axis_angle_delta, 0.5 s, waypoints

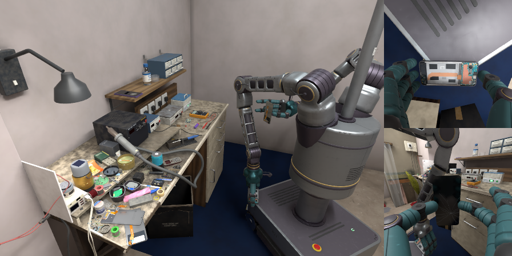R 500 6 811, 0 100 1, 100 0 0, 52, tips 0 -41 214, 37 125 232, 0 39 219, -37 124 232. L 287 234 301, -5 -8 -100, -80 59 -1, 172, tips 0 101 231, 37 -99 235, 0 -99 235, -37 -99 234. Camera -702 1115 1503, 81 -34 -47, -39 -92 -1

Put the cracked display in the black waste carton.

right position: 0.0 0.0 0.0; gripper: 3.7; thumb: 0.0 0.4 -0.2; index: 0.0 0.0 0.0; middle: 0.0 -0.6 -0.2; ring: 0.0 0.0 0.0
left position: 0.9 0.3 7.6; rotation: 0.03 -0.10 -0.99 11.1; gripper: 14.2; thumb: 0.0 -1.2 0.0; index: 0.0 1.9 0.0; middle: 0.0 1.9 0.0; ring: 0.0 2.0 0.0
